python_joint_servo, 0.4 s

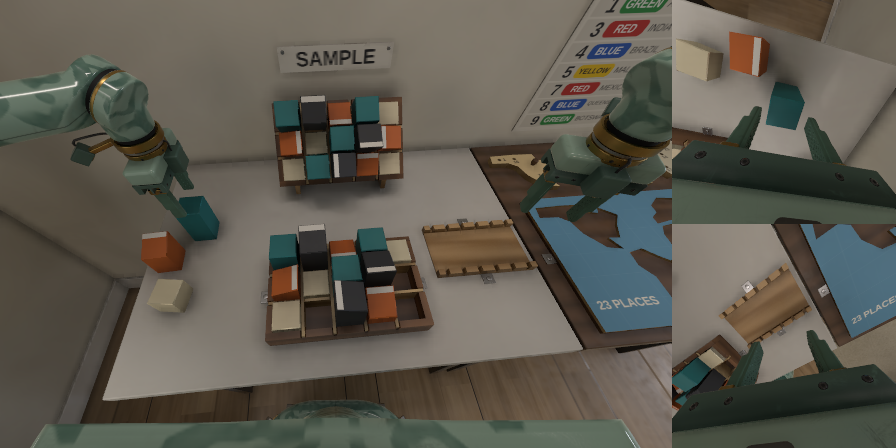R joints 126 70 -119 115 -115 99 -152, 441 -357 181, 0 0 -100, -27 -96 0, 62. L joints 103 54 -103 99 -118 95 -68, 517 299 125, 0 0 -100, 99 10 0, 61. Torso joints 265. Base. Camera 169 -1 528, 57 0 -82, -1 -100 0
right.servo_j([2.203, 1.228, -2.078, 2.011, -2.005, 1.720, -2.655])
right.gripper.move(0.062)
left.servo_j([1.806, 0.942, -1.794, 1.721, -2.067, 1.653, -1.190])
left.gripper.move(0.061)
torso.move(0.265)
base.move(0.000, 0.000, 0.000)

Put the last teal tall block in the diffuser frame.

left.servo_j([1.756, 0.931, -1.796, 1.704, -2.079, 1.603, -1.169])
